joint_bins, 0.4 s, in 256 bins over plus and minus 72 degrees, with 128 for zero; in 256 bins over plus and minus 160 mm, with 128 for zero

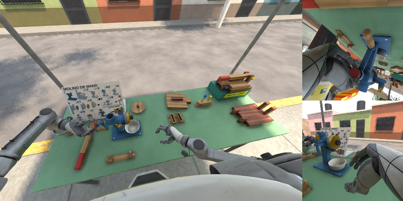R joints -8 56 -53 118 -68 -13 139, 363 -121 122, 17 67 -72, 93 13 34, 46, tips 13 19 134, 26 82 135, 7 82 136, -11 43 71. L joints 21 52 -26 78 132 -94 133, 512 280 168, 20 -97 16, 74 26 62, 25, tips 15 -29 134, 26 -70 135, 7 -71 134, -11 -44 69. Torso joints 825. Base. Head -12 49. Camera 130 -15 761, 64 -13 -75, -20 -98 0

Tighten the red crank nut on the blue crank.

128 128 128 128 128 128 128 114 128 128 128 128 128 128 128 128 128 128 128 128 115 127 141 143 111 146 81 23 128 128 128 128 129 128 128 129 127 128 128 125 128 128 128 128 128 128
